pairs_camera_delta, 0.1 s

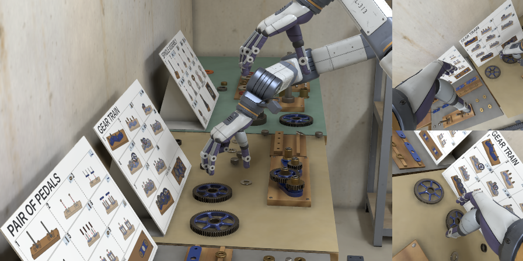R 82 90 1630, 3 94 34, -95 14 -29, 83, tips 15 -1 125, 23 96 126, 6 97 126, -10 40 64, -22 39 58. L 157 -122 1275, 2 94 33, 99 3 -14, 96, tips 15 12 123, 21 -106 124, 4 -106 125, -13 -107 122, -28 -104 102. Base. Camera 727, -2 -94 -33

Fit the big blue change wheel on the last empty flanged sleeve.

R: position x=-23 y=+25 z=-47 rotation rx=+0.0 ry=+0.8 rz=+1.0 grip=+4 thumb thumb_x=+0 thumb_y=-3 thumb_z=-1 index index_x=+0 index_y=+2 index_z=+0 middle middle_x=+0 middle_y=+0 middle_z=+0 ring ring_x=+0 ring_y=-1 ring_z=+2 little little_x=+0 little_y=+0 little_z=+2 | L: position x=+0 y=+0 z=+0 rotation rx=+0.1 ry=+0.0 rz=+0.0 | base forward=+0 left=+0 turn_left=+0.0
